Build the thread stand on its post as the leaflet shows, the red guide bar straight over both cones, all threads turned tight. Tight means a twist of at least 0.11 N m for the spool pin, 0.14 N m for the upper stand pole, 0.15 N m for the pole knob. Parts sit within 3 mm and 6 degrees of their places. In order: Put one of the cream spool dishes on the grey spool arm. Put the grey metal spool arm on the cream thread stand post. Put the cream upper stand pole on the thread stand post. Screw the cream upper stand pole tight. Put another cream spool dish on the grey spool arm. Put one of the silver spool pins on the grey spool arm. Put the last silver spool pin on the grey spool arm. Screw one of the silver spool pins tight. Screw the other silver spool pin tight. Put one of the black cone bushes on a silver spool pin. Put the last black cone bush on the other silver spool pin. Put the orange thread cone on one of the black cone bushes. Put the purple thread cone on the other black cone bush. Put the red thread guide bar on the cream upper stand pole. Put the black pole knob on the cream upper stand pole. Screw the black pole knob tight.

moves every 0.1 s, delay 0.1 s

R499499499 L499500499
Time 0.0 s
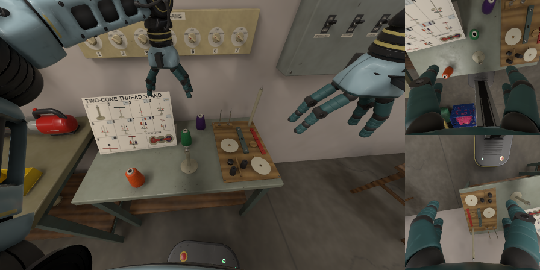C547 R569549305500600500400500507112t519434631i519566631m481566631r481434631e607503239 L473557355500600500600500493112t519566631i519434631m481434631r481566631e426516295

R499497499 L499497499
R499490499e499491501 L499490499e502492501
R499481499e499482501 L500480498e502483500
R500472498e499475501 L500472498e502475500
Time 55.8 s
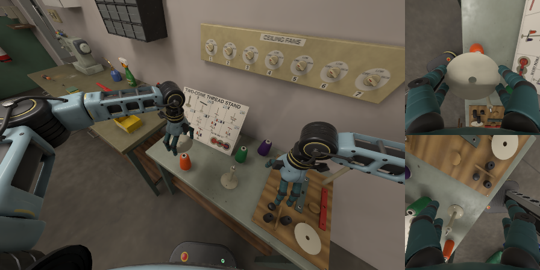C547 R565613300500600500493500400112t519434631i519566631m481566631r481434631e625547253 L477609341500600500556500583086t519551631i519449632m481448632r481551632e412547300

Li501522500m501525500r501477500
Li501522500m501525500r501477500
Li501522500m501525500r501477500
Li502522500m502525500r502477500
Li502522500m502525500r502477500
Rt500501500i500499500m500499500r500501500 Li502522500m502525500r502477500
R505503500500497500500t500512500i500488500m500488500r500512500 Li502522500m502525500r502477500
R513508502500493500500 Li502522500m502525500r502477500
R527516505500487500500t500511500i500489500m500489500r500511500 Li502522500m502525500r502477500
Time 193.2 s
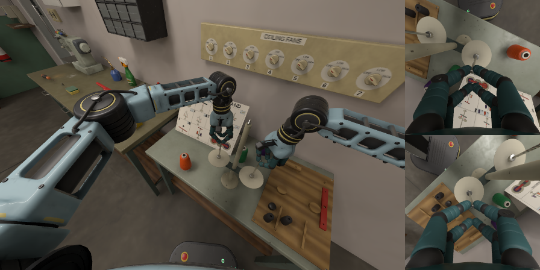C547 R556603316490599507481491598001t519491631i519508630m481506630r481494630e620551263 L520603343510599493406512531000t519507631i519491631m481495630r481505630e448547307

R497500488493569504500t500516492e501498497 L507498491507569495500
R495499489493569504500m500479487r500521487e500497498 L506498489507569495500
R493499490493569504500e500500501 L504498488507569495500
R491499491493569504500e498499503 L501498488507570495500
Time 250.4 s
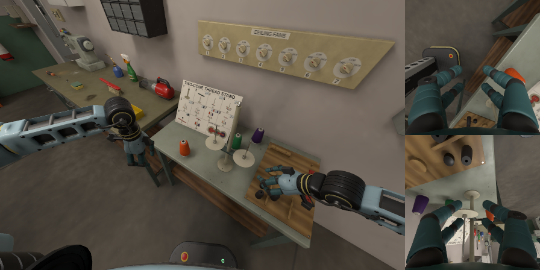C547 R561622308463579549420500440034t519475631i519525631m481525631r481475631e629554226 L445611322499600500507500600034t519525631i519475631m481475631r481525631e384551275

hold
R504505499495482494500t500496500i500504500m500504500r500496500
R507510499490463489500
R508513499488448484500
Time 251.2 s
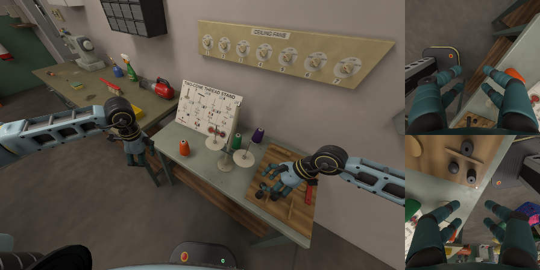C547 R565629306464593506485501401042t519471631i519529631m481529631r481471631e628556240 L445611322499600500507500600034t519525631i519475631m481475631r481525631e384551275

R514516490504441476500e493502529
R516516489508441477500e495501518
R519517489512441478500e498503505
R521517489515441481500e503501490
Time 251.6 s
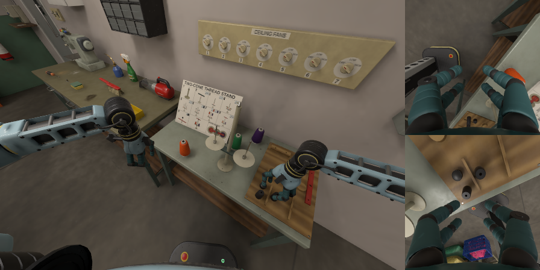C547 R571634303491600496553502415042t519471631i519529631m481529631r481471631e626557251 L445611322499600500507500600034t519525631i519475631m481475631r481525631e384551275

R523518489518441484500
R524517491521441488500
R525518492522442492500
R524520494521448495500
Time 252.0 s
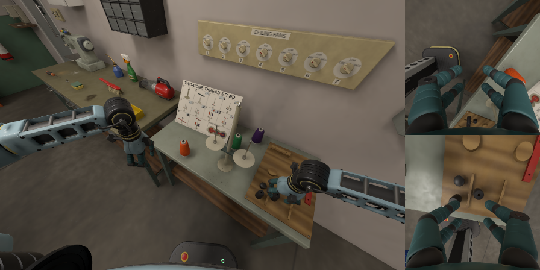C547 R578640301505599514592501461042t519471631i519529631m481529631r481471631e627558244 L445611322500600500507500600034t519525631i519475631m481475631r481525631e384551275

R521523495518456498500
R514518497512471500500
R508510498
R503503499503495500500
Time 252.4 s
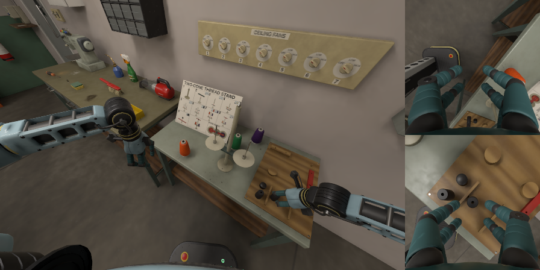C547 R585648300494593535599500517042t519471631i519529631m481529631r481471631e629556230 L445611322499600500507500600034t519525631i519475631m481475631r481525631e384551276

hold
hold
hold
R498511500
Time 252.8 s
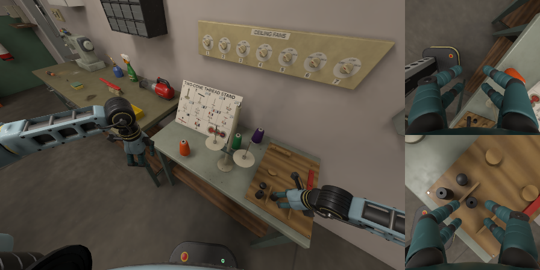C547 R585648300493593537598500519042t519471631i519529631m481529631r481471631e629556229 L445611322499600500507500600034t519525631i519475631m481475631r481525631e384551276

R496523500
R496530500
R498529499
R499519499
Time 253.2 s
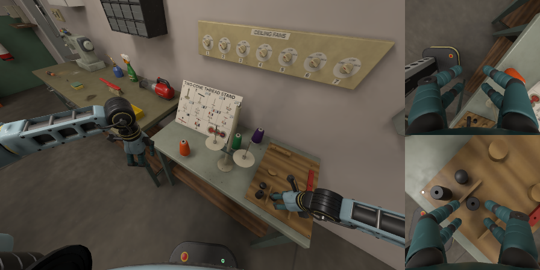C547 R584656300493593537598500519042t519471631i519529631m481529631r481471631e629558233 L445611322499600500507500600034t519525631i519475631m481475631r481525631e384551275

hold
hold
hold
hold
hold
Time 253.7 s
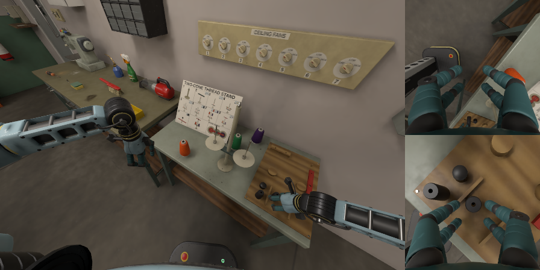C547 R584659300493593537598500519042t519471631i519529631m481529631r481471631e628560236 L445611322499600500507500600034t519525631i519475631m481475631r481525631e384551275

hold
R501500500
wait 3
R500499499t500506500i500495500m500494500r500505500
Rt500512500i500489500m500488500r500511500
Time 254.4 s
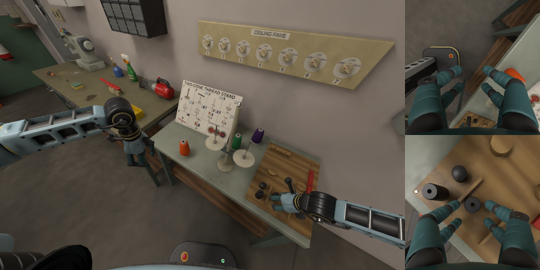C547 R585659300493593537598500519042t519471631i519529631m481529631r481471631e628560236 L445611322499600500507500600034t519525631i519475631m481475631r481525631e384551275

Rt500512500i500489500r500511500
Rt500506499i500490500m500493500r500510500
Rt500501499i500501500m500495500r500504500
Rt500502499i500498499m500499500r500499500
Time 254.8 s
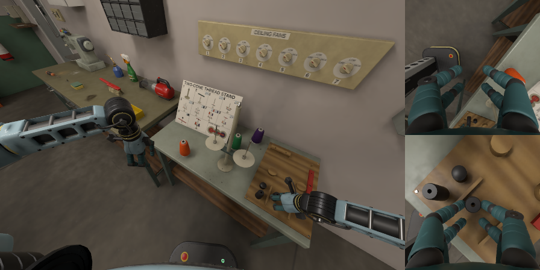C547 R585659300493593537598500519025t519481632i519521631m481518631r481481631e628560236 L445611322499600500507500600034t519525631i519475631m481475631r481525631e384551275

Rt500507498i500493497m500494498r500504498
Rt500511497i500485495m500489495r500511496
R499497499t500512496i500481494m500485494r500515494
R498486500m500489495
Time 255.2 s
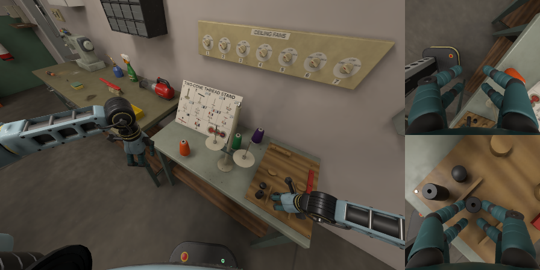C547 R585659300493593537598500519023t519482631i519521631m481513630r481486629e628560236 L445611322499600500507500600034t519525631i519475631m481475631r481525631e384551275

R494472501500501500500m500494498r500506498
R484461505500504500500
R471456510500507500500
R460455514500509500500
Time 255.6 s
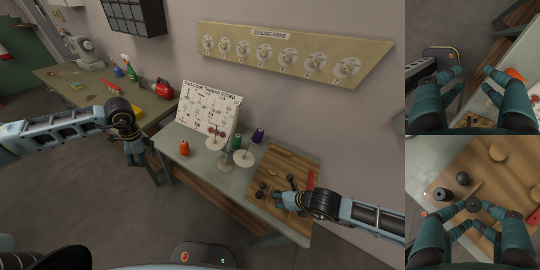C547 R583652301493593537598500518022t519482631i519521631m481506627r481493627e628558233 L445611322499600500507500600034t519525631i519475631m481475631r481525631e384551275

R453454516500511500500
R451454516500511500500e493500547
R450454516500511500500
R451454516500511500500
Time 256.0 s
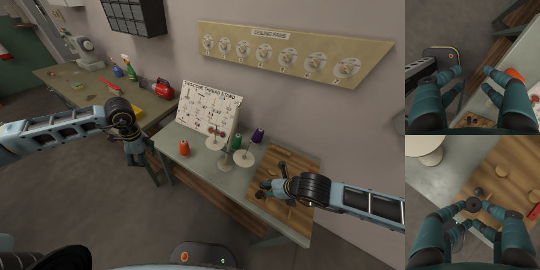C547 R568636306498593537600500506022t519482631i519521631m481506627r481493627e627558243 L445611322499600500507500600034t519525631i519475631m481475631r481525631e384551276

R451454516500511500500
R451453517500511500500
R450453517500511500500
R450453517500512500500
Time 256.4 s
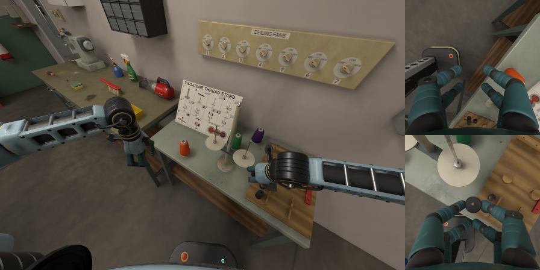C547 R552620311503593537600500493022t519482631i519521631m481506627r481493627e620556263 L445611322499600500507500600034t519525631i519475631m481475631r481525631e384551275

R450453516500512500500
R451453516500511500500e453478547
R451454516500511501500
R452454516501511501500
